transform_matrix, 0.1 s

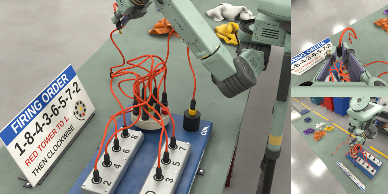R 589 335 413, 62 -36 -70, -50 -87 0, 15. Base. Camera 18 1334 911, 36 -74 -57, -90 -44 0
matrix: 0.606 -0.499 0.620 0.589 -0.348 -0.867 -0.357 0.335 0.715 0.000 -0.699 0.413; gripper: 0.015
base: 0.000 0.000 0.000

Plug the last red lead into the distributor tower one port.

matrix: 0.605 -0.499 0.620 0.589 -0.348 -0.867 -0.357 0.335 0.716 0.000 -0.698 0.414; gripper: 0.000
base: -0.010 -0.004 -0.001
